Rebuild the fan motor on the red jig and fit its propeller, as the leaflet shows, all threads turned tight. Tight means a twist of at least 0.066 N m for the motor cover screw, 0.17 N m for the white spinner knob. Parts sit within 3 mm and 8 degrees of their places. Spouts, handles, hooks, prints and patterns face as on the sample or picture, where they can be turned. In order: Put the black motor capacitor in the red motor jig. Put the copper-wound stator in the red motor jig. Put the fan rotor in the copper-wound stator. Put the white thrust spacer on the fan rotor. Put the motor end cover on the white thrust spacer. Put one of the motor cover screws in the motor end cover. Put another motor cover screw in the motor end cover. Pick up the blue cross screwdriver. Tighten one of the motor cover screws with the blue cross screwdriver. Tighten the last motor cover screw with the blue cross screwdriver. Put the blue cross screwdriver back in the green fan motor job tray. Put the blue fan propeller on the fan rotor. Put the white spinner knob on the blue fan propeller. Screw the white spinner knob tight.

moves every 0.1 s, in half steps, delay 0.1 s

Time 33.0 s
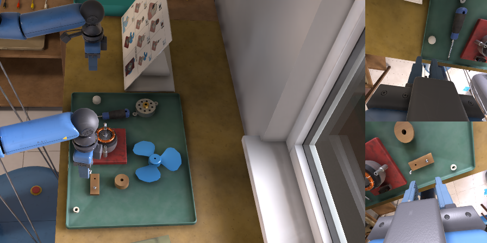C551 R471827458500600501489501401040e396763433 L466811557500600500510500401019e388764544

R479544420498498501500
R481540433
R490534459
R499528486499500498500
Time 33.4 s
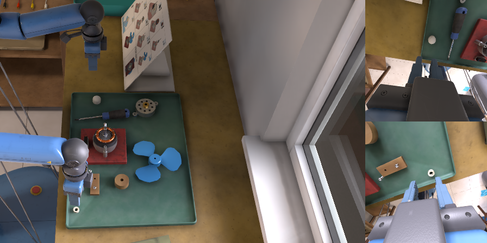C551 R467837441499600501490501401040e389761439 L466811556500600500510500401019e388764544

hold
R500504500
hold
hold
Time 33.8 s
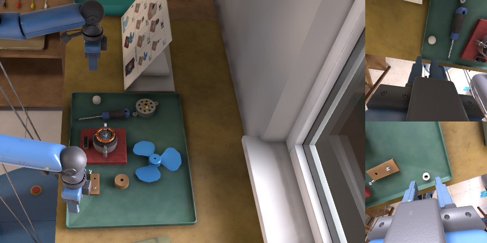C551 R466841439500600500490500400040e389761440 L466811556500600500510500401019e388764545

R500508500
R502518499
R502530499
R500538500
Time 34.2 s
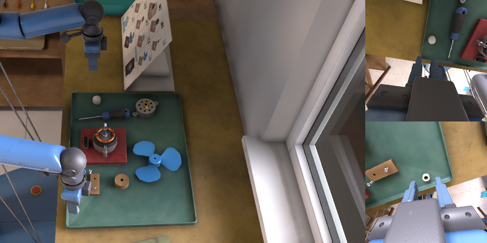C551 R466843439500600500490500400040e390761440 L466811556500600500510500401019e388764544

R500534500
R500522500
hold
hold
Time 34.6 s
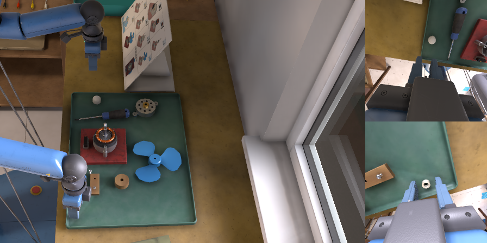C551 R466850439500600500490500401040e392762440 L467811556500600500510500401019e388764544

hold
R498500501
R500500500500500500472
R500500500
hold
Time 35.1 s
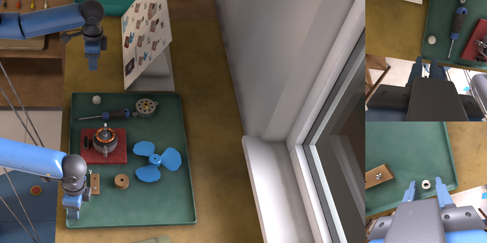C551 R466850439500600500490500401040e392762440 L466811556500600500510500401019e388764544

hold
hold
hold
R500498500
R500486500
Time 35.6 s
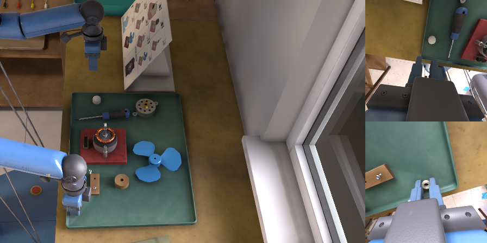C551 R466850439500600500490500401017e392762440 L466811556500600500510500401019e388764544

R500472503
R503452516
R509436534
R517438559500502500500
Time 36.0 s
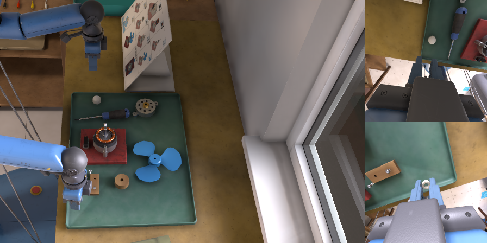C551 R467842442500600500490500401017e390762439 L466811556500600500510500401019e388764544

R521446580
R525450591501502502500
R525452591501502502500
R525450591501504502500
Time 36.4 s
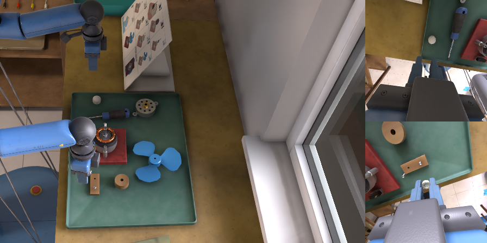C551 R472830459500600499488499401017e395763433 L466811556500600500510500401019e388764544

R524450594
R523450592502502499500
R525450591502502499500
R525450591501502502500
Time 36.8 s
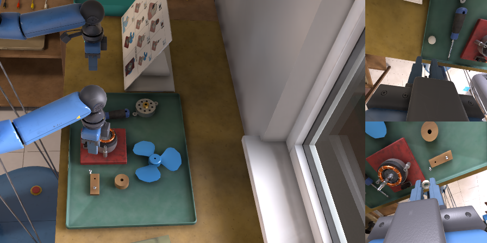C551 R477819479501600500486500401017e408765435 L466811556500600500510500401019e388764544

R523454589501502502500
R521470580
R516492564500502500500
R509512536
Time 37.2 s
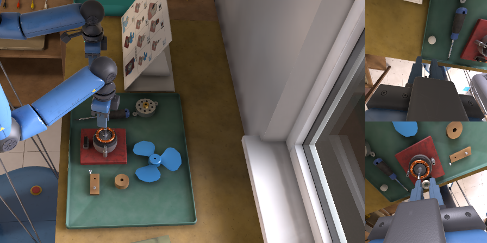C551 R482811498500600500485500401017e421765445 L467811557500600500510500401019e388764545

R503522510
R500516497
hold
R500500500
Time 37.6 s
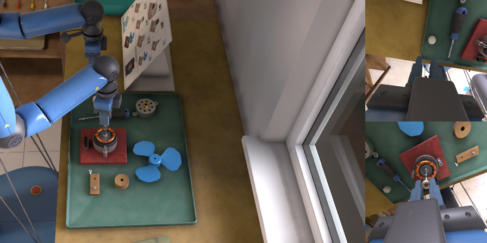C551 R482814500500600500484500401017e424765447 L466811556500600500510500401019e388764545

hold
hold
hold
R499508498
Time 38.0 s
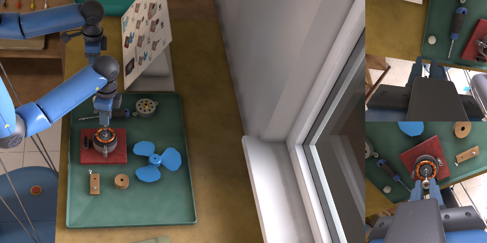C551 R483814501500600500484500401017e424765447 L466811557500600500510500401019e388764544

R497518500
R497526500
R500530500
R500534500
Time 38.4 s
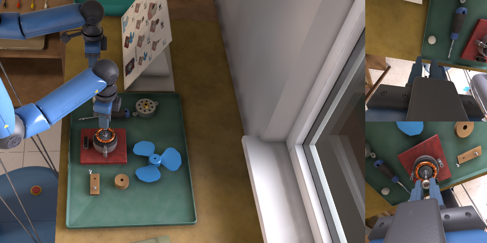C551 R482819501500600500484500401017e423765447 L466811556500600500510500401019e388764544

R500534500
R500534500
R500532500
R500526500
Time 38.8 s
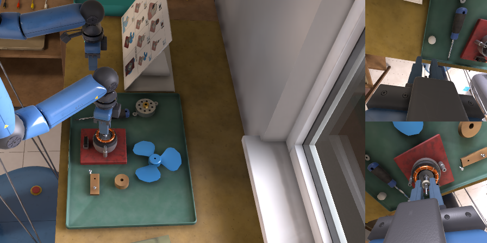C551 R482826501500600500484500401017e423765447 L466811557500600500510500401019e388764544

R500520500
R500516500
R500512500
R500506500
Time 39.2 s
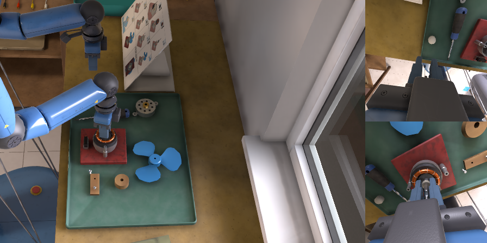C551 R482831501500600500484500401017e423765447 L466811556500600500510500401019e388764544

hold
hold
R500500500
hold
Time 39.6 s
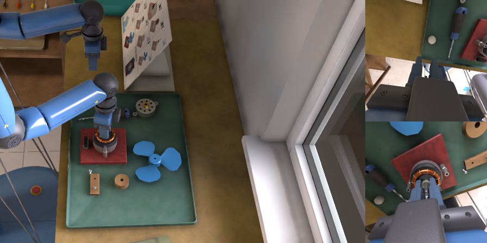C551 R482831501500600500484500401017e424765447 L466811556500600500510500401019e388764544

hold
hold
R500500500500500500510
R500500500500500500509
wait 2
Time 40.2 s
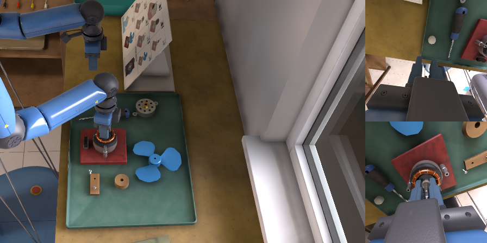C551 R482831501500600500484500401021e424765447 L466811556500600500510500401019e388764544

hold
hold
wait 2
R500490500 L510504497500500500525
R500474500 L523510494
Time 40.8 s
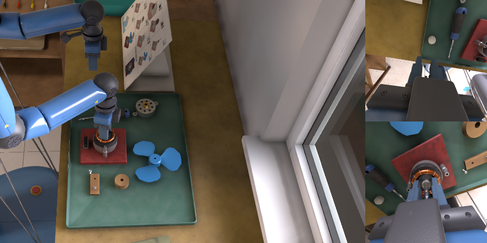C551 R482831501500600500484500401026e424765447 L467811556500600500510500401019e388764544

R500452500 L544518490
R499430498 L564528487500502500500
R498416488 L578534485
R499416473 L586538482
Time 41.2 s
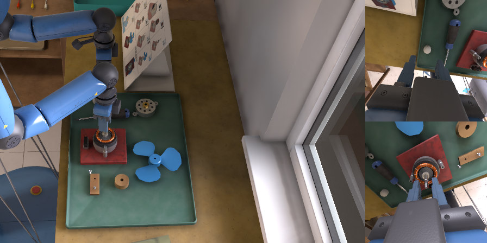C551 R482818500501600500484500401026e423765447 L478816554500600500510500400044e397765546

R497440443500494500500 L587538481
R494468417500486500500 L587538481
R492490404498486501500 L587536481
R492504398498486501500 L586536482499502498500
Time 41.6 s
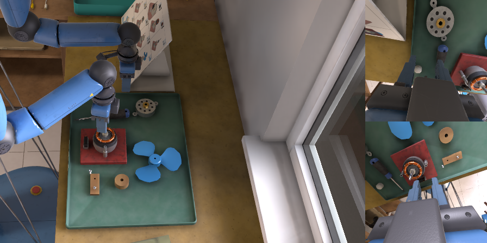C551 R482807486501600501491501400026e418765442 L498825550500600500510500400044e415765547

R493510400500486500500 L577536484
R493512403500488500500 L565534486
R492510401498488501500 L538528493
R492510401497488500500 L513522500
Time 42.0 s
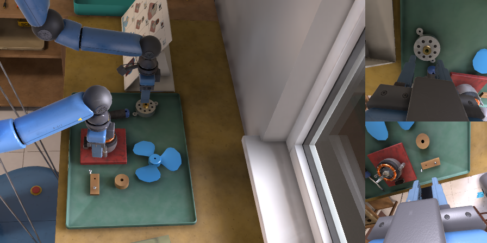C551 R480809464500600501500501400026e407765436 L514833546500600500509500400044e434760547

R493510408497488500500 L500514500
R493508421499490498500
R495506443499492498500
R498504463
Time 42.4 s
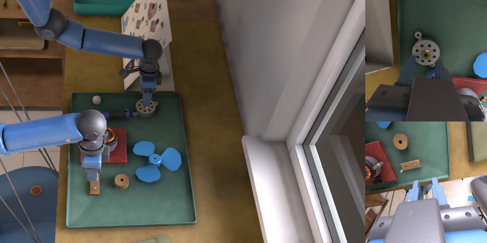C551 R478811446500600501508501400026e400764438 L514836546500600499509499400044e436760547

R501504482498498501500
hold
hold
hold
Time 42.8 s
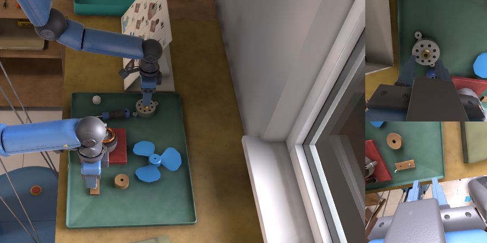C551 R478811442500600500510500401026e399764439 L514836546500600499509499400044e436760547

L501508502
L501518502
L503530500
L503540500
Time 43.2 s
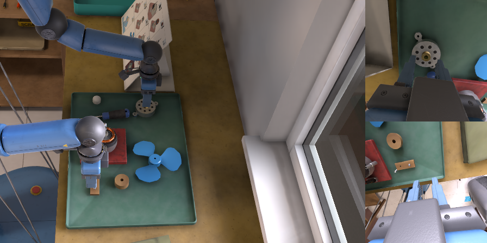C551 R478811442500600500510500401026e399764439 L514839547500600499509499400044e437759547

L503532500
L500520500
L498510501
hold
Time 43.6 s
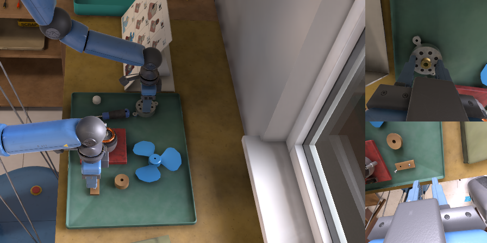C551 R478811442500600500510500401026e399764439 L514845547500600499509499400044e440758547

hold
hold
L499500498500500500469
hold
hold
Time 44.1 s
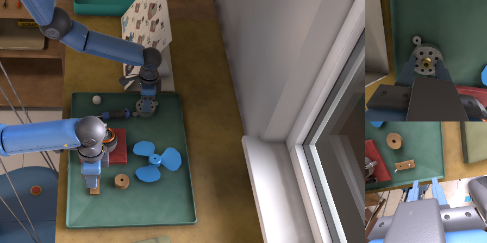C551 R478811442500600500510500401026e399764439 L514845547500600499509499400044e439758547

hold
hold
hold
L500496500
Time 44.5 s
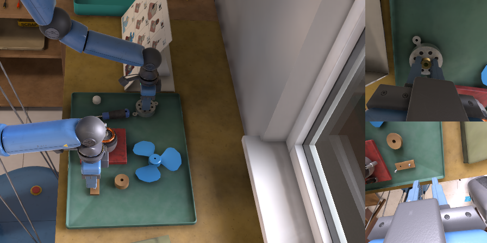C551 R478811442500600500510500401026e399764439 L514845547500600499509499400022e439758547

L500486500
L500472500
L497448497
L494428489501498502500
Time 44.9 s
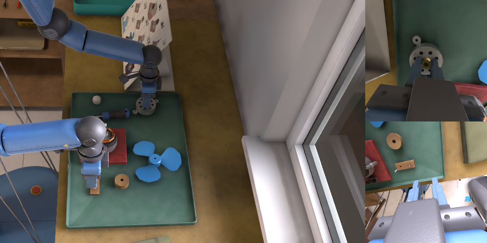C551 R478811442500600500510500401026e399764439 L514841547500600499509499400022e438759547

L480424470501482502500
L463432448500466500500
L453444433500458500500
L448450426500454500500
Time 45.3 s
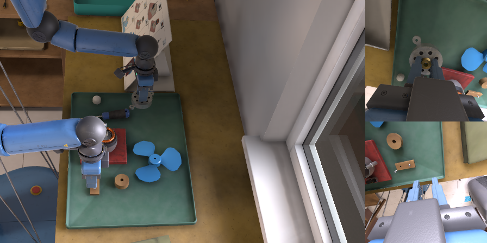C551 R478811442500600500510500401026e399764439 L509825538501600500526500403022e430762545

L447454425498452501500
L448456424498452501500
L448454424500454500500
L447454422500454500500
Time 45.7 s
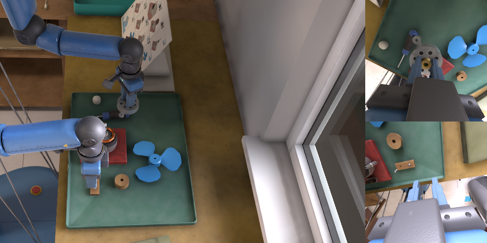C551 R478811442500600500510500401026e399764439 L497814522501600500558500419022e421764543

L447456422498452501500
L448460426498454501500
L456478436498460501500
L466498448498468501500
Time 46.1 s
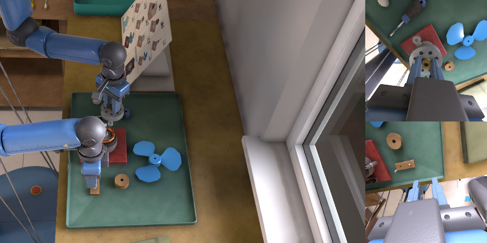C551 R478811442500600500510500401026e399764439 L486805505501600500582500443022e416764541

L482516471500482500500
L494524492
L500516500
hold
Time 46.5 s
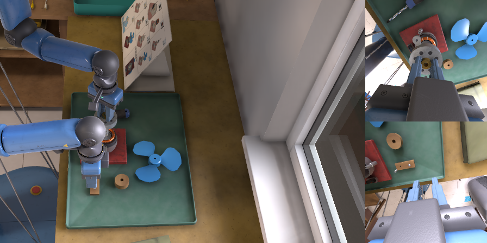C551 R478811442500600500510500401026e399764439 L482809500500600501588500453022e415764541

hold
hold
L499508498
L497520500
L497530500
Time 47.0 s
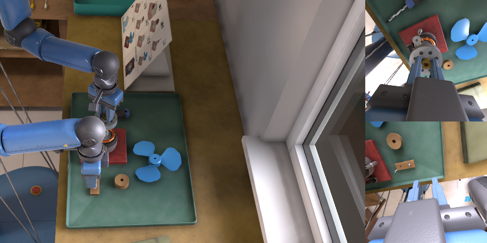C551 R478811442500600500510500401026e399764439 L482810500501600500588500453022e415764541

L500534500
L500536500
L500536500
L500536500
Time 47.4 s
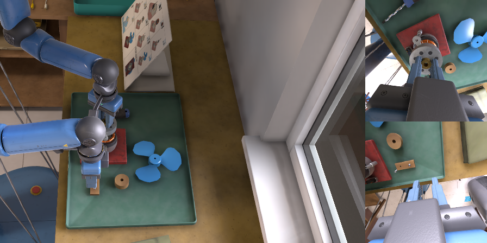C551 R478811442500600500510500401026e399764439 L482817500500600501588500453022e414765541

L500534500
L500530500
L500524500
L500518500
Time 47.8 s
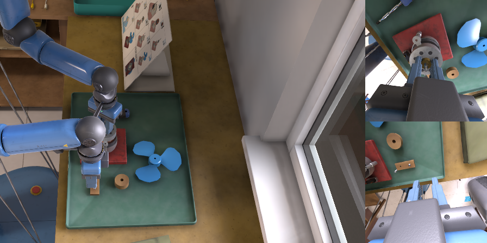C551 R478811442500600500510500401026e399764439 L482825500500600501588500453022e414765541

L499514498
hold
hold
L500502500498500501510
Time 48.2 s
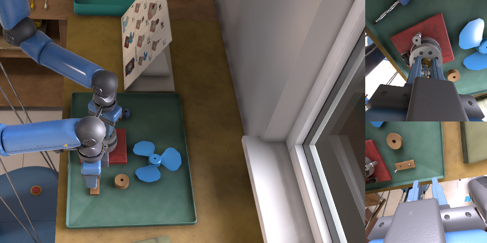C551 R478811442500600500510500401026e399764439 L482828500501600501588500453022e414765541

L500502500498500501509
hold
hold
hold
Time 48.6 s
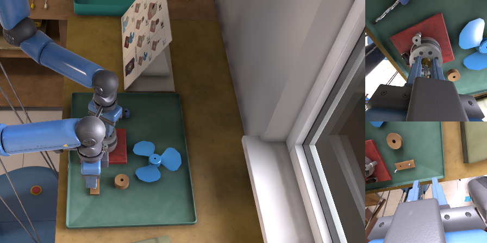C551 R478811442500600500510500401026e399764439 L482828500500600500588500453022e414765541

hold
hold
hold
R500498500500500500504 L500486500
R500500500500502500500 L498470501
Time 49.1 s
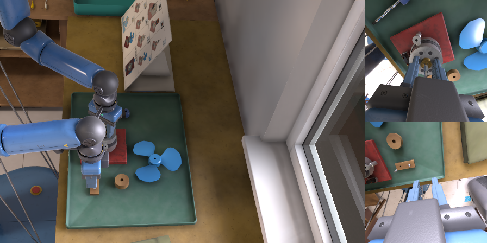C551 R478811442500600500510500401026e399764439 L482828500500600500588500453031e414765541

R501506504500512500500 L500444503
R500514510500528500500 L498426510500502500500
R501528517500552500500 L489434537500518500500
R499540524500576500500 L480454570500536500500
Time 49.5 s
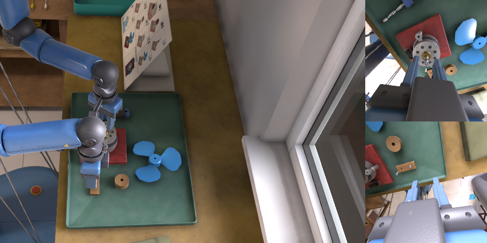C551 R479813443500600500499500400030e399764439 L482817501500600500588500452031e413765542

R498546530499592498500 L473476591500546500500
R500550531499600498500 L471494601500550500500
R501552533500604500500 L469502605503552500500
R501552533502604499500 L471502604503552500500
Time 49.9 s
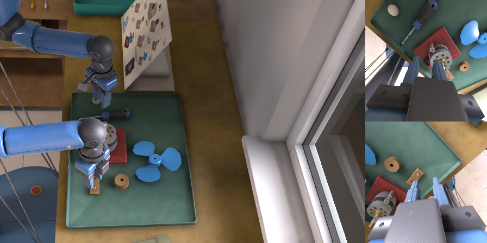C551 R479823449500600499438500422030e399764437 L477810519501600499568499427031e403765548

R501548527502596499500 L471502601503552500500
R500542523502582499500 L471502601503550500500
R501536514500548500500 L472502595501548502500
R499528506500516500500 L474502585501544502500
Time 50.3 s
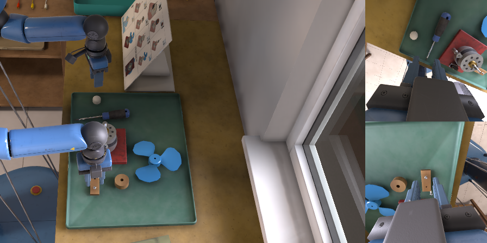C551 R479834456500600500402500482030e402764436 L471811542500600499535499406031e392764548

R498516501 L482502564503532500500
L490502539502518499500
L494502518500508500500
L497500505501504502500
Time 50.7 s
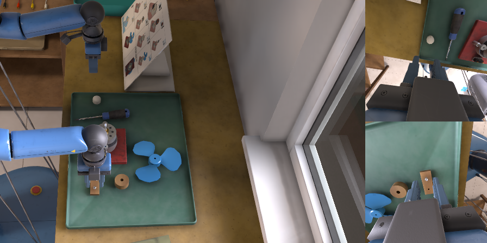C551 R479838457500600500401500489030e403764436 L467811556500600499512499401031e388764545

hold
hold
R500508500
R500518500
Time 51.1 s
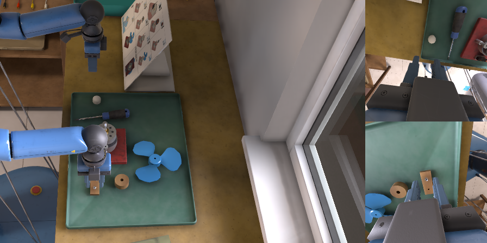C551 R479838456500600500401500489030e403764436 L466811556500600500510500400031e388764544

R500530500
R501538502
R501534502
R500522500
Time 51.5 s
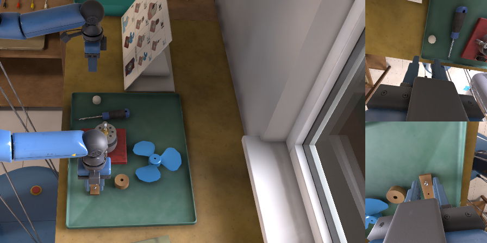C551 R479844457500600500401500489030e404764437 L466811556500600500510500400031e388764544

hold
R500502500 L500500500
hold
hold
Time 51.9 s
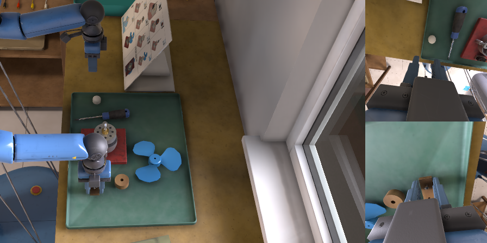C551 R479847457500600500401500489030e405765437 L466811556500600500510500400031e388764545

R500498500500500500476
hold
hold
hold
hold
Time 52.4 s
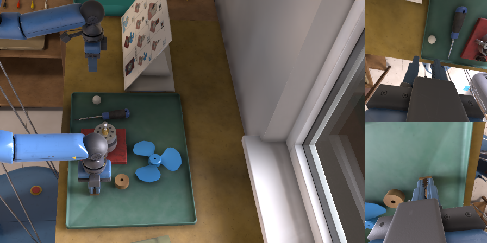C551 R479847457500600500401500489008e405765437 L466811556500600500510500400031e388764545

hold
R500498500
R500488500
R500474503
R504456520
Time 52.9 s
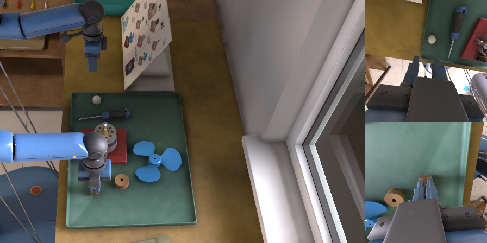C551 R479845457500600500401500489008e405765437 L466811556500600500510500400031e388764545

R508442542
R510438564
R512440578
R516442583
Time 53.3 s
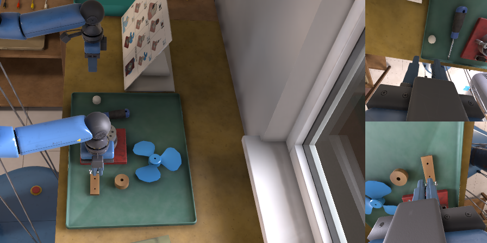C551 R480833467500600500401500489008e406765436 L466811556500600500510500400031e388764545

R516446583
R512464572
R509486559
R505508532
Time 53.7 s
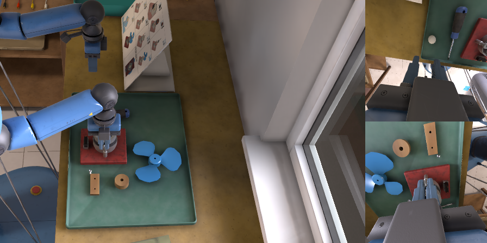C551 R483823484500600499401500489008e416765440 L466811556500600500510500400031e388764545

R502520509
R500516500
hold
hold
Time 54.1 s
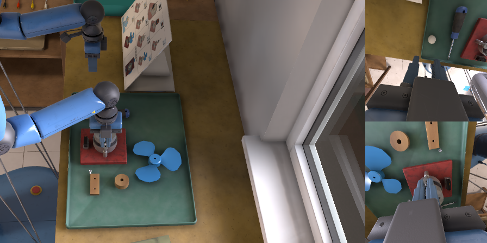C551 R484826487500600500401500489008e418765442 L466811556500600500510500400031e388764545

hold
R500502500
R500506500500500503500
R500510500
R499510498500500503500
